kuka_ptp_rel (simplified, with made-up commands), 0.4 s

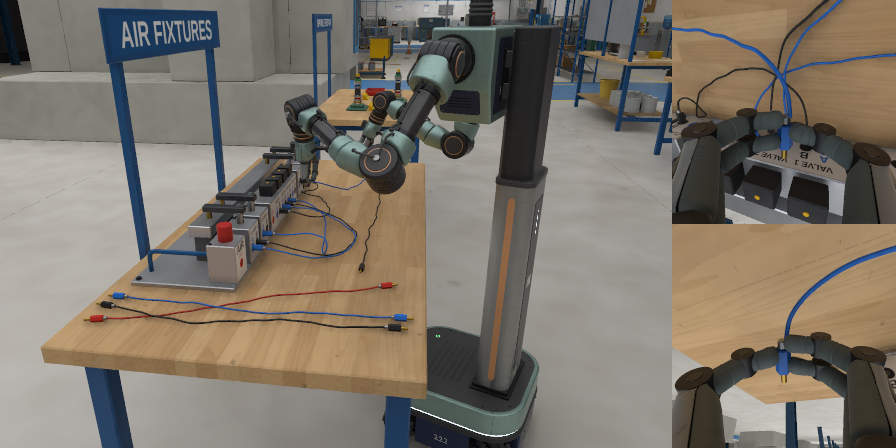R joints 10 -4 109 -3 -96 -97, 540 -214 81, 39 1 -92, -10 99 -3, 5, tips 0 -13 129, 12 8 131, -12 10 131. L joints 4 43 117 62 -102 -47, 430 315 130, 10 -29 -95, -31 90 -30, 5, tips 0 13 131, 12 -8 131, -12 -10 131. Torso joints 741. Base. Camera -413 1557 584, 48 -80 -37, -86 -52 -1

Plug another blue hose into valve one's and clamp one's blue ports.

R: PTP_REL {A1 0.26, A2 0.66, A3 -0.60, A4 0.78, A5 0.21, A6 0.31}
R: GRIP(0.0)
L: PTP_REL {A1 0.63, A2 -1.22, A3 -0.16, A4 -1.03, A5 -1.12, A6 -0.19}
L: GRIP(0.0)
SET_base({forward -18.1, left 34.1, turn_left 2.96})
